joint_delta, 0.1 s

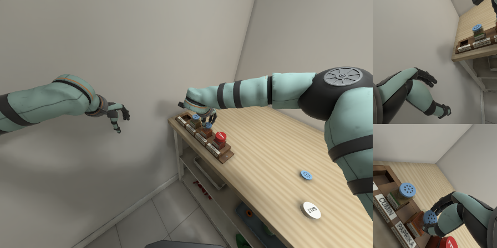R joints 114 31 -103 81 -133 99 -95, 585 -61 107, -1 -3 -100, 76 -65 1, 30, tips 13 17 105, 17 59 105, 3 59 106. L joints 71 87 -49 124 95 -88 85, 491 274 177, 0 0 -100, -100 0 0, 57, tips 13 -5 105, 18 -74 106, 3 -74 105. Torso joints 226. Base. Camera 159 7 496, 73 5 -68, 6 -100 -1

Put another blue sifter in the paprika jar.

R497499499499499498502485t501515497i500490498m500494498 L500500500500500500500499t500500500i500500500m500499500 B500500500
